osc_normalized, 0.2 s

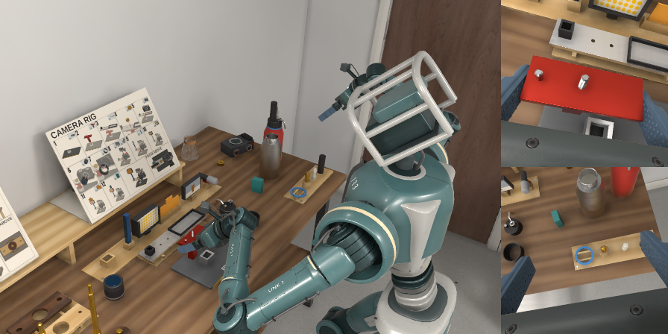R 389 -399 355, 64 0 -77, 0 -100 1, 110. L 534 166 113, 77 5 -64, 5 -100 -2, 102. Base. Camera -196 1114 1120, 43 -73 -53, -85 -53 5

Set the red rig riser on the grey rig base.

[0.000, 0.000, 0.000, 0.000, 0.000, 0.000, -1.00, -0.068, -0.051, -0.012, -0.021, -0.031, -0.045, -0.53, 0.000, 0.000, 0.000]
